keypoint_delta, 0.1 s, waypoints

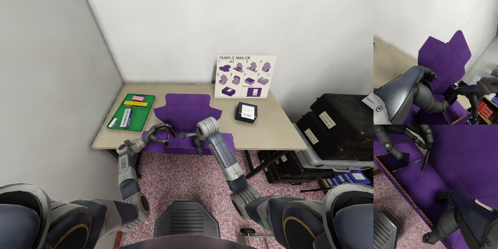R 59 624 331, 8 95 -31, -23 32 92, 96, tips 16 -8 123, 21 106 124, 4 107 125, -13 106 122, -28 103 103. L -103 571 383, 99 9 -6, -9 29 -95, 65, tips 20 -9 125, 21 -89 126, 4 -90 126, -10 -91 122, -27 -90 109. Base. Head 0 52. Camera 1460, 0 79 62, 100 0 0

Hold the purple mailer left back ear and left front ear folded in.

R500515501502490492504501479t500501500i500500501m500498501r500499500l500500501 L500513499499504486500501514t480514496i500500500m500500500r491503499l500498500 B499500500 E505497
